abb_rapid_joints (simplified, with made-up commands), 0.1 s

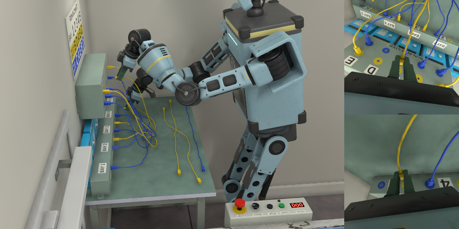R joints 40 21 -27 82 12 -79 19, 579 -287 48, 46 -15 -88, -1 98 -18, 11. L joints 72 -7 -33 77 25 -102 45, 591 -16 330, 46 -22 -86, 0 97 -25, 11. Torso joints 511. Base. Camera 489 1644 982, -6 -89 -46, -100 8 -2
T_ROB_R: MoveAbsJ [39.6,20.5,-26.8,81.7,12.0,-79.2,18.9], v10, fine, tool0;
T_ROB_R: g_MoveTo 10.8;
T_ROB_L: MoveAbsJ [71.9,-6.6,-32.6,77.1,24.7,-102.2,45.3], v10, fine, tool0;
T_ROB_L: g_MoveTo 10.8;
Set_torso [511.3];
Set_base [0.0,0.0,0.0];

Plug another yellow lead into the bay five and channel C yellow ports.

T_ROB_R: MoveAbsJ [40.1,20.3,-26.8,80.8,12.0,-78.9,18.8], v40, fine, tool0;
T_ROB_R: g_MoveTo 0.0;
T_ROB_L: MoveAbsJ [72.1,-6.7,-32.6,76.3,24.7,-101.8,45.1], v40, fine, tool0;
T_ROB_L: g_MoveTo 0.0;
Set_base [0.2,0.0,0.0];
